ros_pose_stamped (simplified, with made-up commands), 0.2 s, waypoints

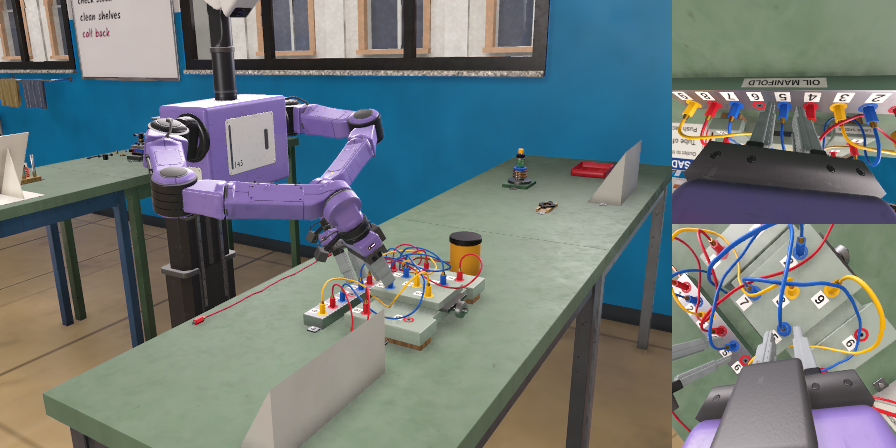R 631 -180 97, 26 43 -87, 85 -53 0, 27. L 521 -116 55, 48 -14 -87, 29 96 0, 27. Base. Camera 1251 -1314 605, -52 80 -29, 84 54 -3
right_pose: {position: {x: 0.6310, y: -0.1795, z: 0.0970}, orientation: {x: -0.844, y: -0.469, z: -0.226, w: 0.127}}
right_gripper: {position: 0.0271}
left_pose: {position: {x: 0.5212, y: -0.1156, z: 0.0545}, orientation: {x: 0.140, y: 0.956, z: -0.038, w: 0.255}}
left_gripper: {position: 0.0271}
base: {forward: 0.0000, left: 0.0000, turn_left: 0.000}

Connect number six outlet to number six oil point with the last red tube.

right_pose: {position: {x: 0.6216, y: -0.1941, z: 0.1307}, orientation: {x: -0.846, y: -0.480, z: -0.203, w: 0.107}}
left_pose: {position: {x: 0.5040, y: -0.1103, z: 0.0875}, orientation: {x: 0.165, y: 0.958, z: -0.019, w: 0.234}}
base: {forward: -0.0001, left: 0.0000, turn_left: 0.000}
